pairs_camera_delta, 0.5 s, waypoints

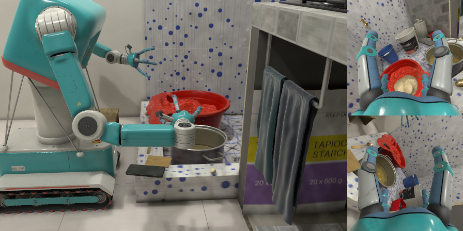R 27 -2 1238, -3 -30 95, 94 -33 -7, 126, tips 0 -73 123, 72 0 123, 0 72 123, -72 0 123. L -120 -278 1748, 96 17 -24, -25 6 -97, 126, tips 0 73 123, 73 0 123, 0 -73 123, -73 0 123. Camera 859, 0 -93 -37

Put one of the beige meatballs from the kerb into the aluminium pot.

R: position x=+0 y=+0 z=+0 | L: position x=-9 y=+22 z=+25 rotation rx=-2.9 ry=-7.5 rz=+4.2 grip=-21 thumb thumb_x=+0 thumb_y=-14 thumb_z=+0 index index_x=-16 index_y=+0 index_z=+0 middle middle_x=+0 middle_y=+16 middle_z=+0 ring ring_x=+16 ring_y=+0 ring_z=+0
